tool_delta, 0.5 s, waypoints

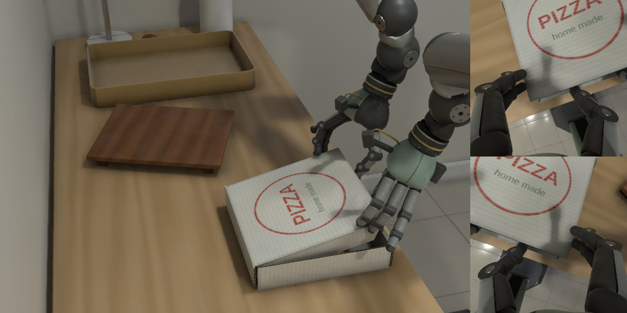R 202 685 1001, -39 91 -17, -62 -12 78, 72, tips 0 -45 145, 23 43 147, 0 44 147, -23 102 129. L 239 683 840, -42 91 -2, 21 12 97, 71, tips 0 45 145, 23 -43 147, 0 -44 147, -23 -103 129. Base. Camera 791, -1 56 83, 100 1 0

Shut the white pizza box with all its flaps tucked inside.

R490495518496505502485t500501501i500501500m500491499r500500500 L491506518505505498485t500499500i500500500m500508499r500500500 B500500500
